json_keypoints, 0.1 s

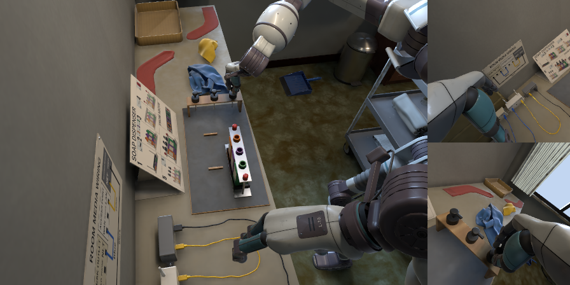R 615 -386 144, -1 1 -100, 34 -94 -1, 14, tips 22 40 153, 34 74 154, 9 74 154. L 566 414 513, 0 0 -100, -100 0 0, 119, tips 21 13 152, 30 -130 154, 6 -130 154. Base. Camera 686 579 1054, 1 -59 -81, -100 -2 0
{"right": {"points": [615.9, -386.5, 264.2, 609.4, -369.8, 144.3, 621.1, -401.7, 144.1], "thumb": [21.7, 40.0, 153.3], "index": [33.8, 74.3, 154.4], "middle": [9.5, 74.5, 154.4]}, "left": {"points": [566.6, 413.7, 632.9, 497.0, 413.6, 513.0, 636.0, 413.7, 512.8], "thumb": [21.4, 13.5, 151.9], "index": [29.9, -129.6, 153.6], "middle": [5.8, -130.1, 154.5]}, "base": [0.0, 0.0, 0.000]}

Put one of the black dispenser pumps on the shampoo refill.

{"right": {"points": [615.8, -386.5, 294.2, 611.8, -376.4, 174.2, 618.7, -395.2, 174.1], "thumb": [22.4, 47.6, 151.5], "index": [32.9, 71.7, 153.9], "middle": [9.1, 70.4, 152.7]}, "left": {"points": [566.4, 413.8, 633.1, 496.8, 413.7, 513.2, 635.8, 413.7, 513.0]}}
